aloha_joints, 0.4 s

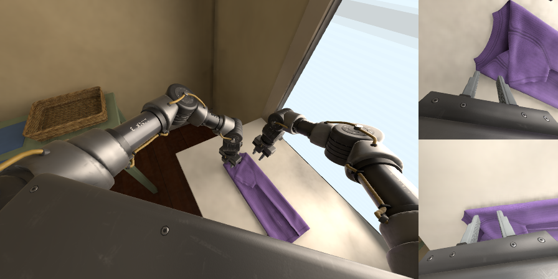R joints 72 12 -104 57 -65 -1 -3, 571 -154 77, -5 6 -100, -65 -76 -1, 38. L joints 77 -5 -124 74 -52 -6 -42, 488 -2 69, 5 -5 -100, -54 -84 2, 38. Torso joints 880. Base. Head 14 54. Camera 121 18 785, 56 14 -81, 25 -97 0
[1.352, -0.092, -2.158, 1.286, -0.913, -0.098, -0.726, 0.34, 1.255, 0.210, -1.815, 1.000, -1.141, -0.022, -0.051, 0.35, 0.880, 0.000, 0.000, 0.000, 0.249, 0.950]

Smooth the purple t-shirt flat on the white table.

[1.330, -0.099, -2.169, 1.247, -0.894, -0.091, -0.902, 0.34, 1.226, 0.103, -1.828, 0.815, -1.125, 0.017, -0.046, 0.35, 0.879, 0.000, 0.000, 0.000, 0.250, 0.950]
